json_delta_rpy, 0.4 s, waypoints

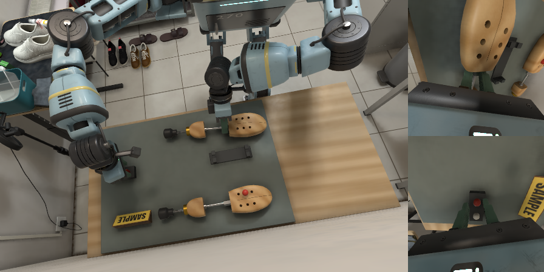R 611 -425 61, -1 -2 -100, 93 38 -1, 32. L 482 -97 34, 42 3 -91, 91 3 42, 15. Base. Camera 793 -101 787, -35 -8 -93, 4 99 -10

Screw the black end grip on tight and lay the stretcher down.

{"right": {"position": {"x": -0.3, "y": 0.3, "z": 0.4}}, "left": {"position": {"x": -0.2, "y": -0.1, "z": -2.6}, "rotation": {"roll": -0.3, "pitch": -0.2, "yaw": 0.1}, "grip": 0.00}, "base": {"forward": -0.1, "left": 0.0, "turn_left": 0.0}}
